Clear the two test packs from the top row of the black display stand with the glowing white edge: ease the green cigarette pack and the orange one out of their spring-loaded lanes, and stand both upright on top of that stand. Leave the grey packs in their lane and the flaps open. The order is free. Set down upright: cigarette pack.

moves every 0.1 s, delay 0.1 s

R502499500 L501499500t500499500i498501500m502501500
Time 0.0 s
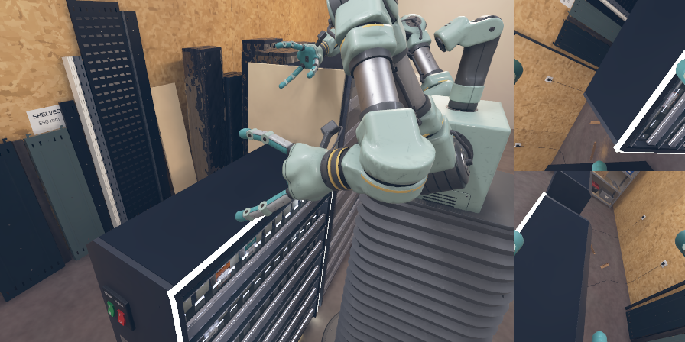C527 R533540513431529434429488569142t500418647i571541647m429541647e644513551 L507566370434540563575540553142t500582647i571459647m429459647e547497386

Lt500498500i495503501m505503501
Lt500496501i493504502m517510506
Lt500495501i493504502m517510505
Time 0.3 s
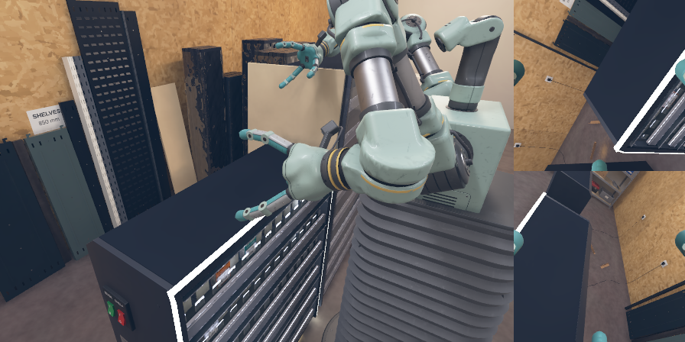C527 R533540513431529434429488569142t500418647i571541647m429541647e644513551 L507566370434540563575540553142t500581647i569460647m431460647e547497386

Lt500495501i493504501m517510504
Lt500495500i494503500m517510502
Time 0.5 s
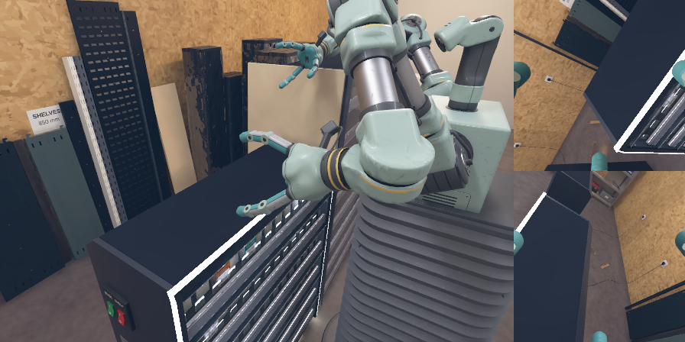C527 R533540513431529434429488569142t500418647i571541647m429541647e644513551 L507566370434540563575540553131t500578647i565463648m442466651e547497386

R501498499 Lt500495501i495503500m517510501
Lt500494501i495503500m517510500
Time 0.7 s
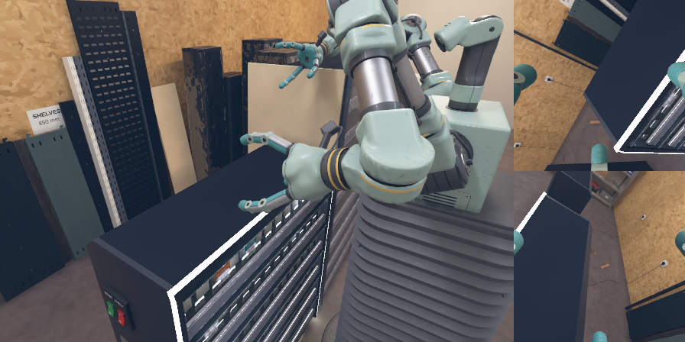C527 R533540513431529434429488569142t500418647i571541647m429541647e644513551 L507566370434540563575540553118t500575648i560465649m451472652e547497386

Lt500493501i494503500m517510499
Lt500494500i494503499m517510497
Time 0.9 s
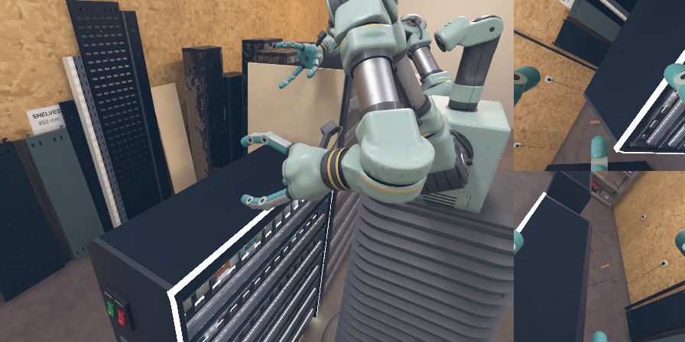C527 R533540513431529434429488569142t500418647i571541647m429541647e644513551 L507566370434540563575540553106t500572648i558467648m461478653e547497386

Lt500494499i495503499m517509496
Lt500493499i495503499m516509495
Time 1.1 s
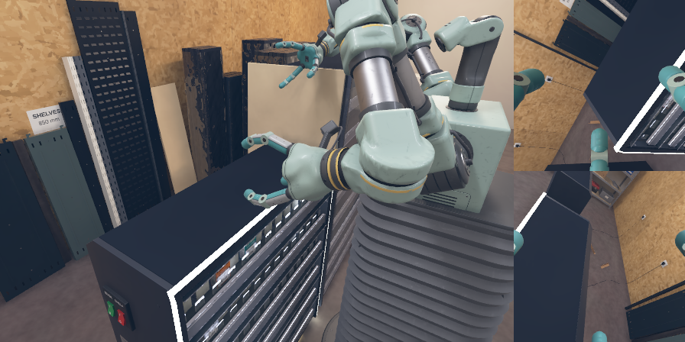C527 R533539513431529434429488569142t500418647i571541647m429541647e644513551 L507566370434540563575540553092t500567649i554469648m471484652e547497386

Lt500491499i495503499m516509494
Lt500491499m515509493
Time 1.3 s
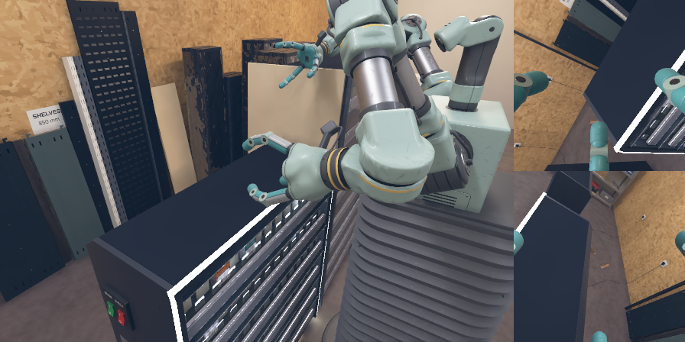C527 R533539513431529434429488569142t500418647i571541647m429541647e644513551 L507566370434540563575540553080t500563648i551470648m481489649e547497386

Lt500494499m515509492
Lm514508490
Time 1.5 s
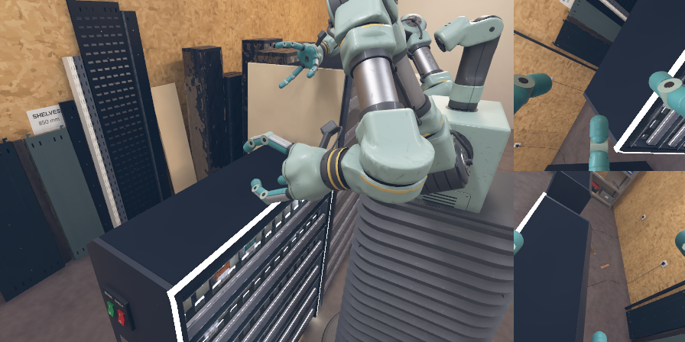C527 R533539513431529434429488569142t500418647i571541647m429541647e644513551 L507566370434540563575540553066t500557647i548472647m490494645e547497386

Lm512507491
L503498499m509505492
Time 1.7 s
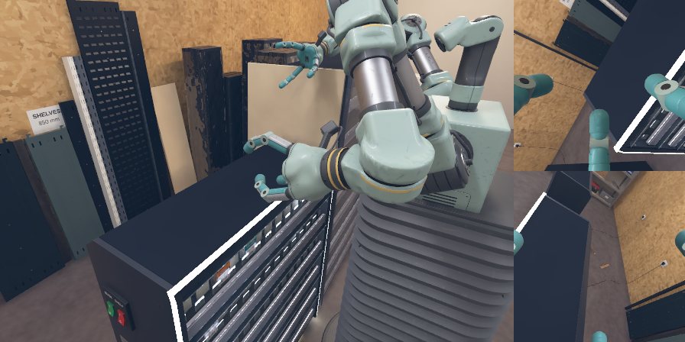C527 R533539513431529434429488569142t500418647i571541647m429541647e644513551 L507566370434540563575540553058t500554647i547472647m499499640e547497386

L503497499m506503494
hold
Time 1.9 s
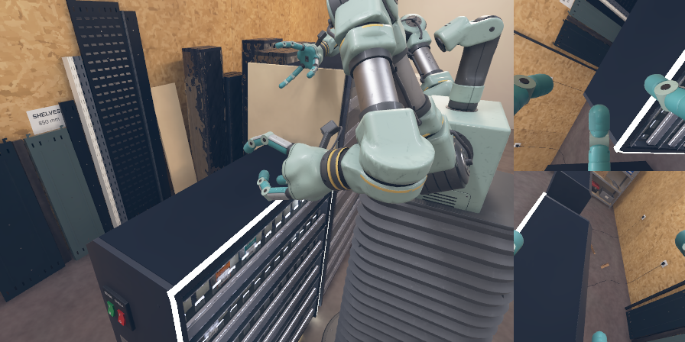C527 R533539513431529434429488569142t500418647i571541647m429541647e644513551 L507566370434540563575540553060t500554647i547472647m505503635e547497386

R502499500
hold
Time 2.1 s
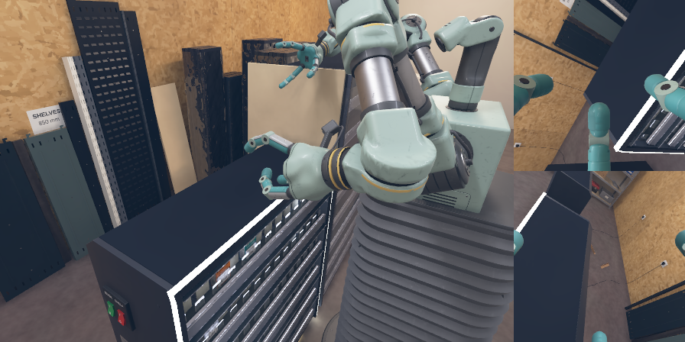C527 R533539513431529434429488569142t500418647i571541647m429541647e644513551 L507566370434540563575540553062t500554647i547472647m508504632e548497386

hold
R501498500 L501498500m500500499
R501493500e497495500 L501493500e499495502
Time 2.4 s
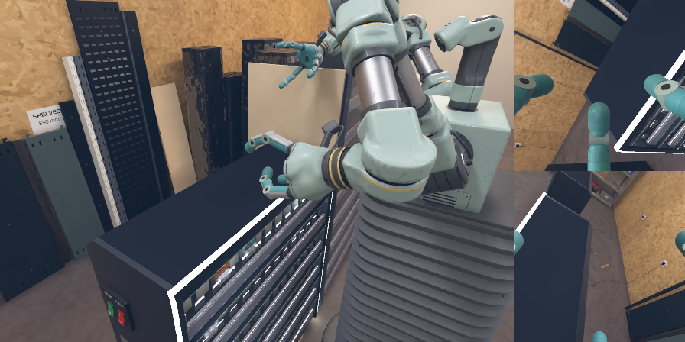C527 R533540513431529434429488569142t500418647i571541647m429541647e644513551 L507566370434540563575540553063t500554647i547472647m508504631e548497386

R501485500e497487500 L502485500e499486502
R502475499e498478500 L502475500e500477502
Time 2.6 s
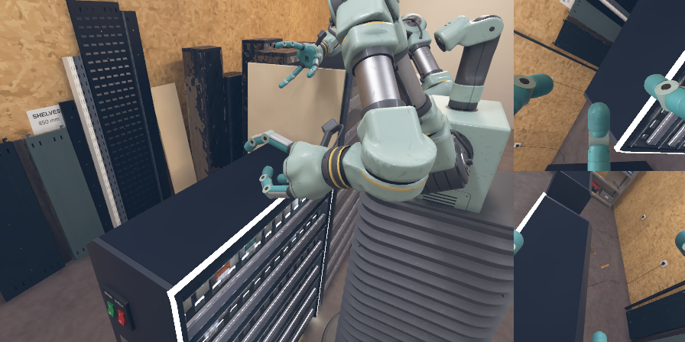C527 R533539513431529434429488569142t500418647i571541647m429541647e644512551 L507565370434540563575540553063t500554647i547472647m508505630e548497386

R502468499e498472499 L502468499e501472503
R502465499e498470498 L502466499e502470503
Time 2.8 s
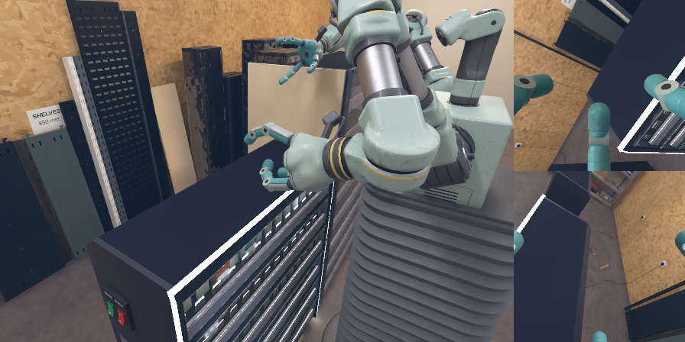C527 R533535513431529434429488569142t500418647i571541647m429541647e644509551 L507561370434540563575540553063t500554647i547472647m508504630e548493386

R502468500e497471499 L501468499e500471503
R501475500e497475502 L501475500e495475500
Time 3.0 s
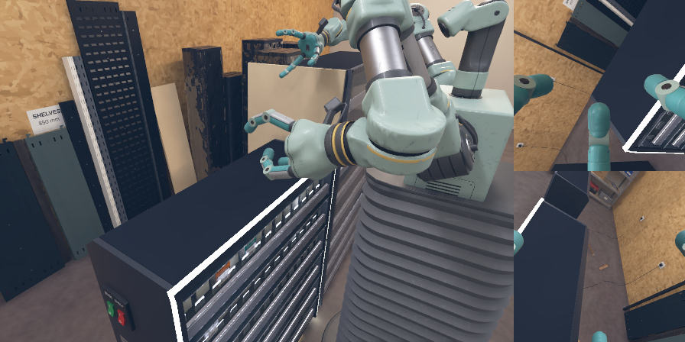C527 R533529513431529434429488569142t500418647i571541647m429541647e644504551 L507555370434540563575540553063t500554647i547472647m508504630e549488386

Re497484503 Le494483499
hold
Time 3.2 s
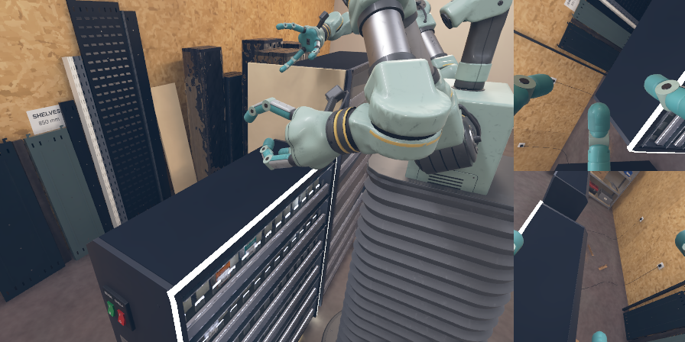C527 R533525513431529434429488569142t500418647i571541647m429541647e644500550 L507551370434540563575540553063t500554647i547472647m508504630e549484387

hold
hold
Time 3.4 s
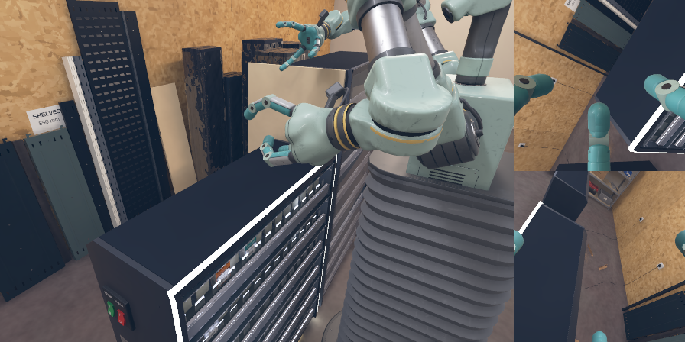C527 R533525513431529434429488569142t500418647i571541647m429541647e644498551 L507551370434540563575540553063t500554647i547472647m508504630e548482386

hold
hold
hold
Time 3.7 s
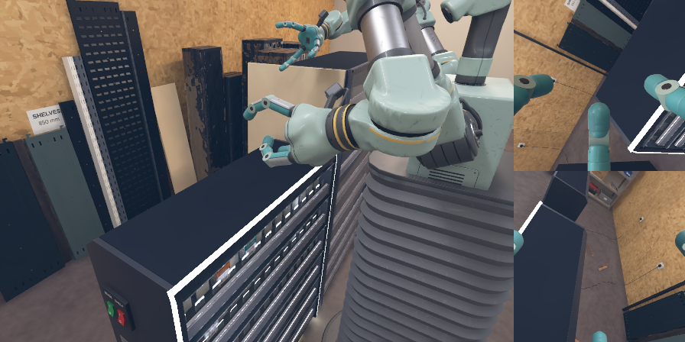C527 R532525513431529434429488569142t500418647i571541647m429541647e644498551 L507551370434540563575540553063t500554647i547472647m508504630e548482386

L501498499
L500499498500499500500
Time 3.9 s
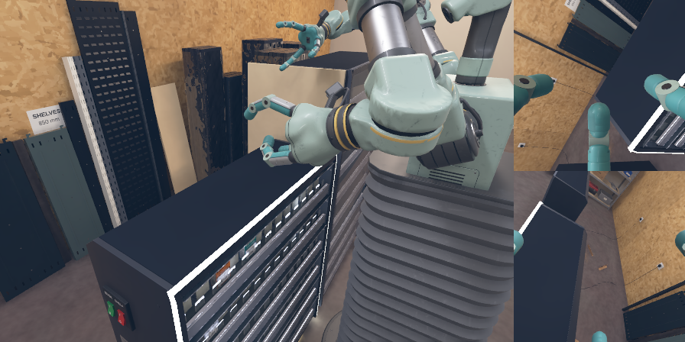C527 R533525513431529434429488569142t500418647i571541647m429541647e644498551 L507551370434540563575540553063t500554647i547472647m508504630e548482386

L498500496499497499500e494504505
L497502493499496499500e491506507
